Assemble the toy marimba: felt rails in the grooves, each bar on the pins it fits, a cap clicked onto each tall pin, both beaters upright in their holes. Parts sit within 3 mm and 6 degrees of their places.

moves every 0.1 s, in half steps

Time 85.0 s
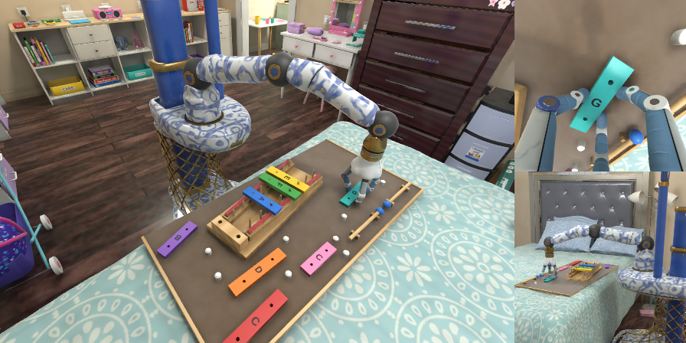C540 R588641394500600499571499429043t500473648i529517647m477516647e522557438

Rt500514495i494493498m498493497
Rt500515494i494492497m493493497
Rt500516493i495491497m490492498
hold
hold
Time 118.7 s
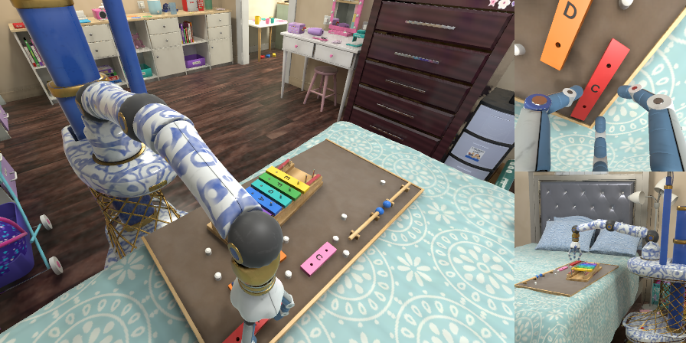C540 R506633295504600495567494426059t500462647i532519647m468519646e450557358

R500508500
hold
R500500500
R500502500
R501512502
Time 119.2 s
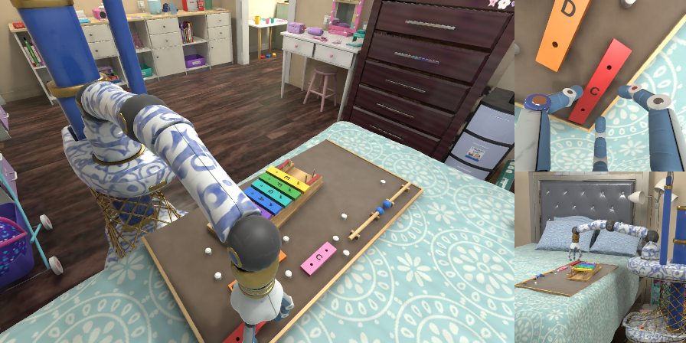C540 R506634295504600495568494427059t500462647i532519647m468519646e450557358

R501524504
R501528504
R499526502
R498518501
hold
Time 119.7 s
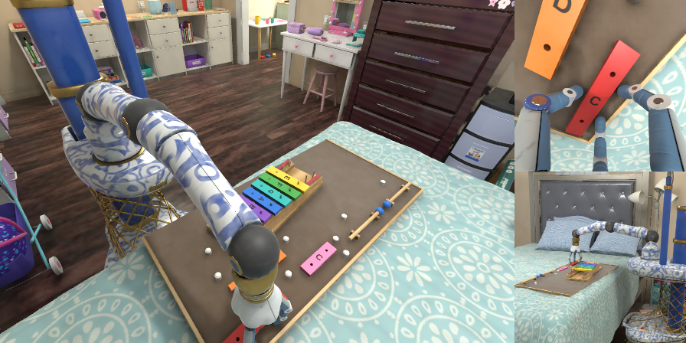C540 R506640296504600495568494427059t500462647i532519647m468519646e451559358

R500500500
hold
Rt500503500i498499500m502499500
Rt500509500i493496500m507496500
Rt500503499i497498499m503498499
Rt500511497i486492496m514492496
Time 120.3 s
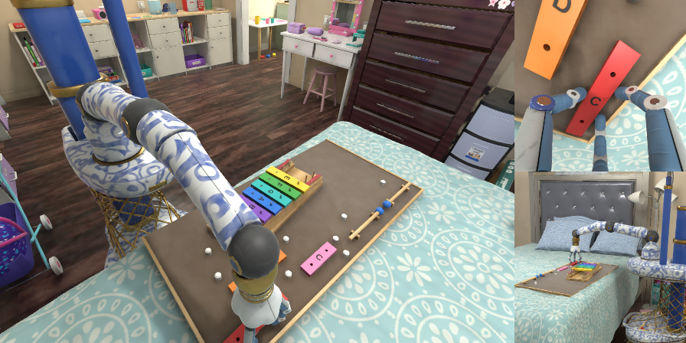C540 R506640296504600495568494427048t500468646i528516646m473516646e451559358

Rt500504500i497498500m502498500
Rt500498501i498499501m502499501
Rt500502500i498498500m501498500
Rt500514495i485490493m515490493
R500500500t500524490i474484485m526484485
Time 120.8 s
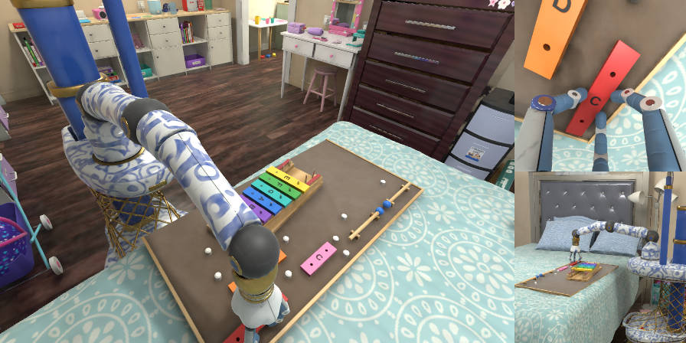C540 R506640296504600495568494427038t500470646i521514645m479514645e451559358

Rt500526488i473483483m527483483
Rt500526489i480484487m520484487
Rt500523490i489486492m510486492
Rt500519493i497489497m503489497
Rt500515495i501491499m499491499
